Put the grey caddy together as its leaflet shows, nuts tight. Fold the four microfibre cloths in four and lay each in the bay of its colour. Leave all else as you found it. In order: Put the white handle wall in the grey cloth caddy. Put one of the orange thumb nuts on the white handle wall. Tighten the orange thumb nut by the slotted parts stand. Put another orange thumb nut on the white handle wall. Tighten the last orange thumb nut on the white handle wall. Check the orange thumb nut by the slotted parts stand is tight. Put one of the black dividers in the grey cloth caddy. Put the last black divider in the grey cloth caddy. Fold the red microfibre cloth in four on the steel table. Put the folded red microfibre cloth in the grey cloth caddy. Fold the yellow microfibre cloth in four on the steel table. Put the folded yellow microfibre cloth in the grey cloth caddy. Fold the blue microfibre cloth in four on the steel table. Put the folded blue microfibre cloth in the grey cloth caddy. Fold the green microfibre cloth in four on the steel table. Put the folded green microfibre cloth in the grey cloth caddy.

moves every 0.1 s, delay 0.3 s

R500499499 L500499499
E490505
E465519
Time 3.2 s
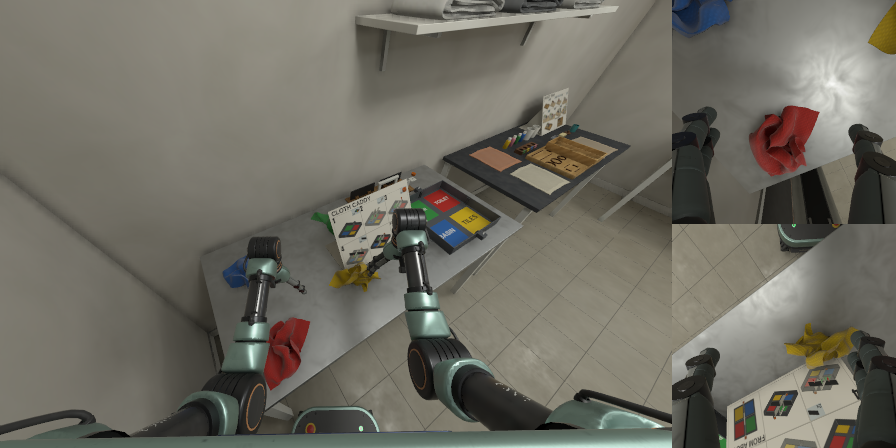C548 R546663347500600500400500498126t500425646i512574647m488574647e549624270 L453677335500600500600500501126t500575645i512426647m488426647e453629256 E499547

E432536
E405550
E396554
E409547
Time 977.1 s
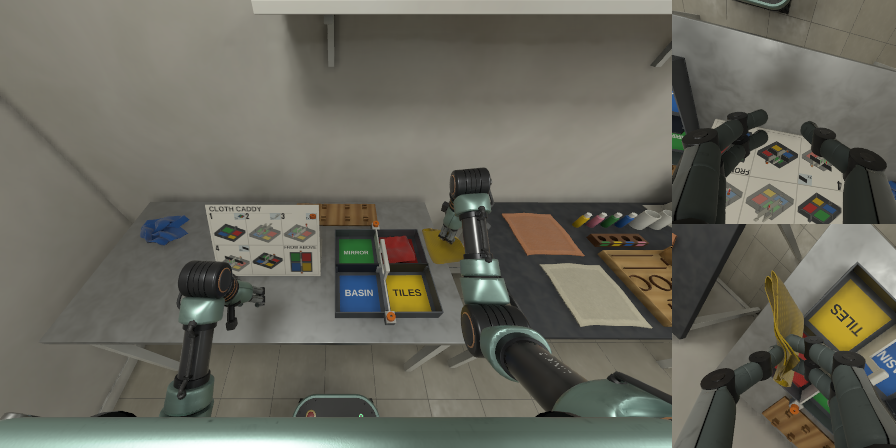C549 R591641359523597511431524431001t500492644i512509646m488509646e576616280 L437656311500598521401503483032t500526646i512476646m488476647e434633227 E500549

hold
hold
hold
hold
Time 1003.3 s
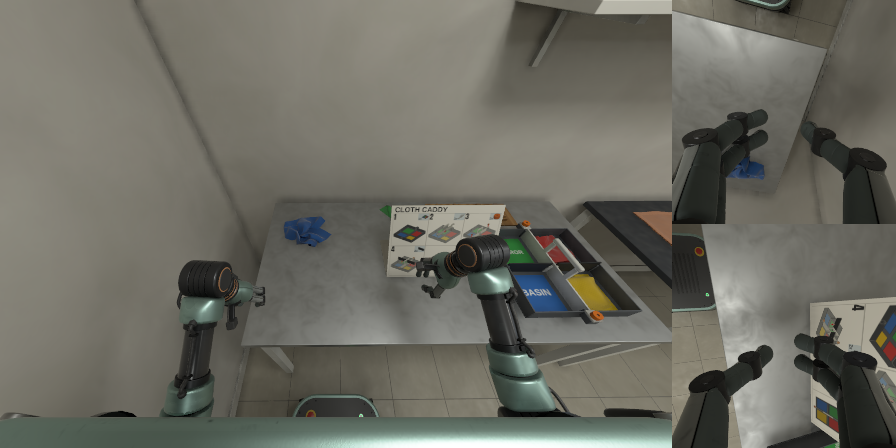C549 R564651325486596524500476597021t500480646i512518647m488518646e583629241 L437656312500598521401503483032t500526646i512476646m488476647e434633227 E500549

R500506499e500507500 L500506499e500507500
R500515499e500516501 L500514499e500516501
R500522499e500523500 L500521499e500523501
R500522499e500524500 L500523499e500524501
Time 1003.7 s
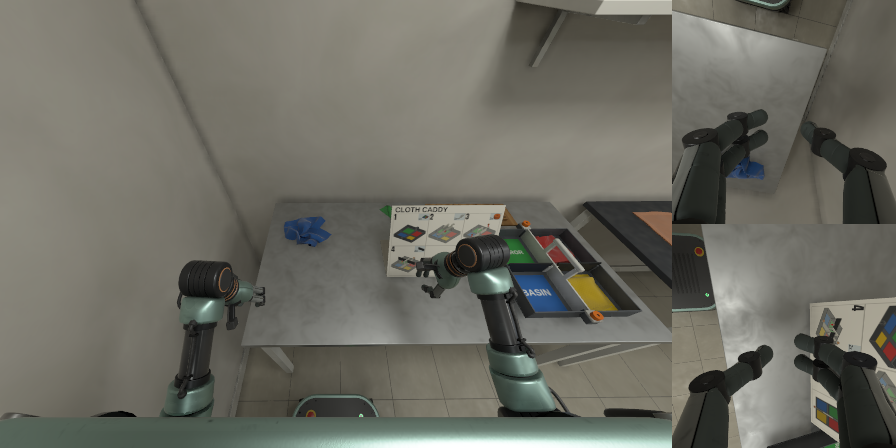C549 R564651325486596524500476597021t500480646i512518647m488518646e584629241 L437656312500598521401503483032t500526646i512476646m488476647e435633227 E500549

R500518499e500521501 L500519499e500521501
R500512499e500514501 L500512499e500515501
hold
hold
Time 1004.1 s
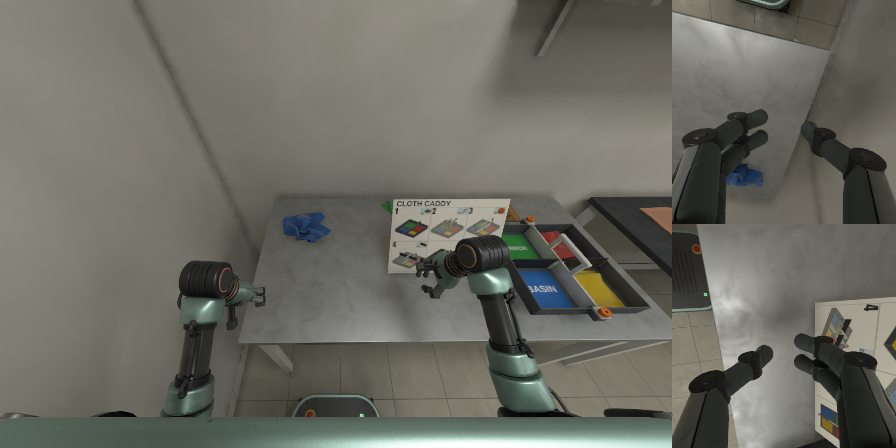C549 R564651325486596524500476597021t500480646i512518647m488518646e584629240 L437656311500598521401503483032t500526646i512476646m488476647e434633227 E500549

hold
hold
hold
R497494501501504503500t500492500i500508500m500508501 L503501504498498499500t500499499i500501500m500501500
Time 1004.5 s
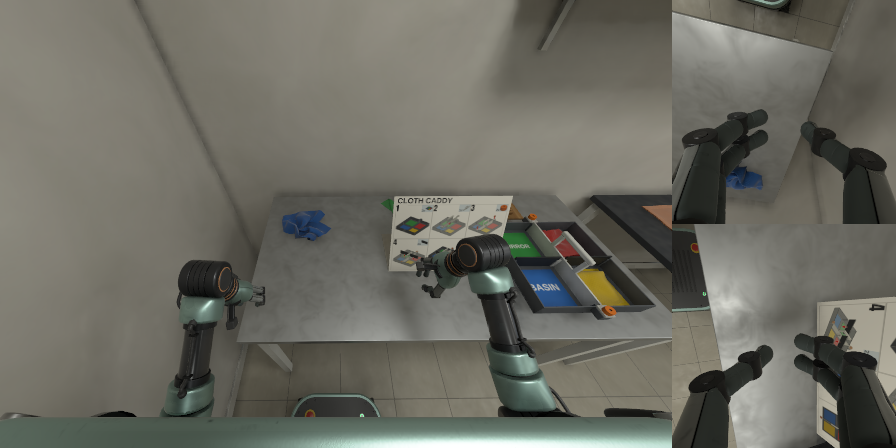C549 R564651325486596524500476597021t500480646i512518647m488518646e584629241 L437656312500598521401503483032t500526646i512476646m488476647e434633228 E500549

R494489502501508506500t500490500i500511500m500511501 L507502510497496499500
R493484505502512508500m500510500 L510503517495494498500
R492483506502514509500 L512504519494494498500t500499500
R491481507503516510500 L512504520494493498500
R490480506503516511500 L513504520494493497500
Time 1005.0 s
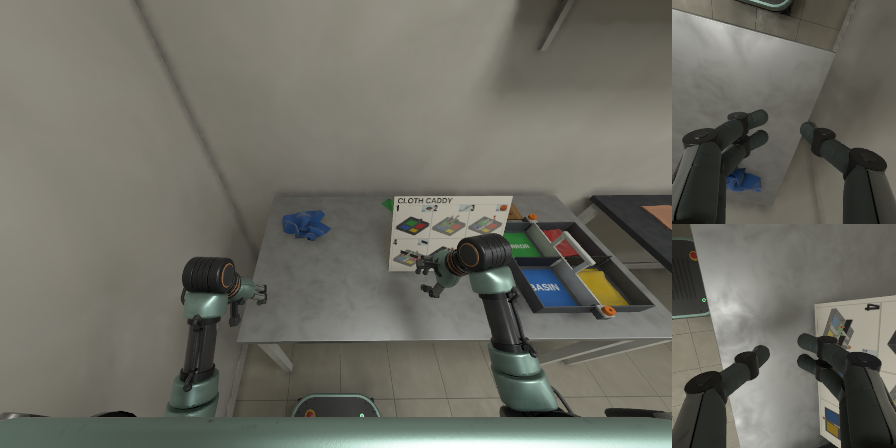C549 R563648326483595526508475597035t500473646i512526647m488525647e586628242 L439656314500598518402504480031t500525645i512477646m488477646e439633234 E500549

R490480505502515511500 L513504519494493497500
R490480505502515511500 L513504520494493498500
R490481506503516511500 L512504520494493498500
R490481506503516510500 L512504520494493498500
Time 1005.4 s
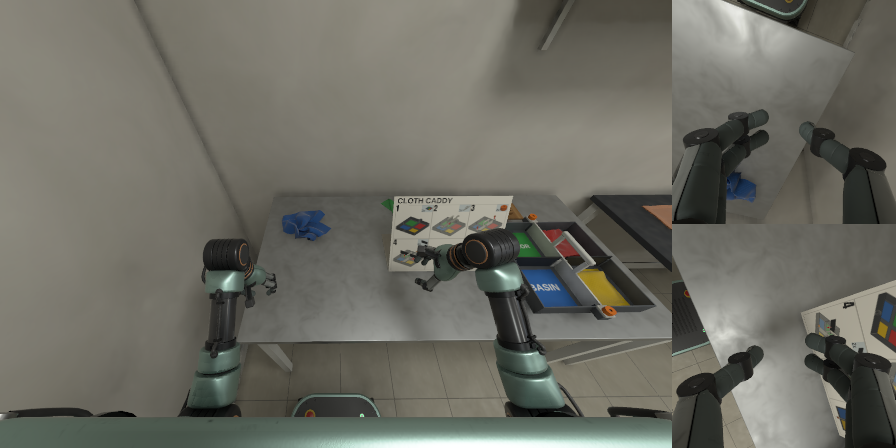C549 R559641329476591534533475591041t500470646i512529647m488529647e588627243 L444659323502600509405505470030t500524645i512477646m488477646e445632246 E500549

R490480506503515510500 L513505520494493497500
R490480506503515510500 L512504519494493497500
R490481506502515511500 L512504520494492497500
R489481506502516511500 L512504520494492497500
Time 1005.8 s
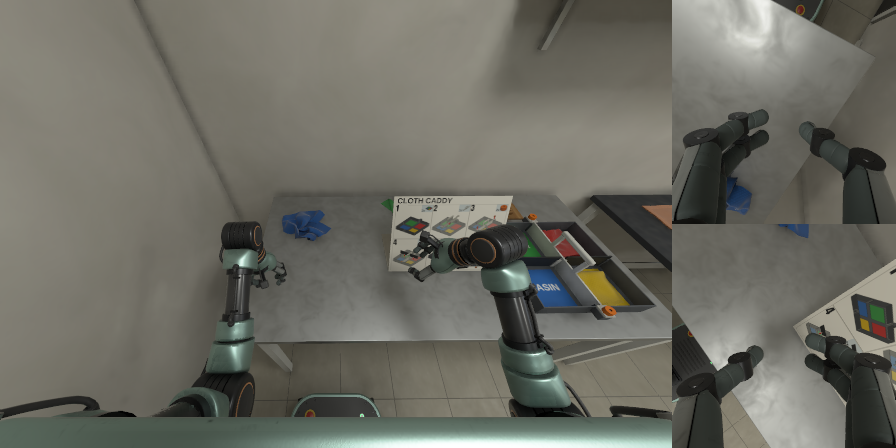C549 R555634332472587541553478582041t500470646i512529647m488529647e588627243 L449660330504600501408504461030t500524645i512477646m488477646e448630255 E500549

R490481506503515510500 L512504520495493497500
R490480505503515510500 L512504520495493498500
R490480505503516511500 L512504519494493498500
R490481505502516511500 L512504519494493497500
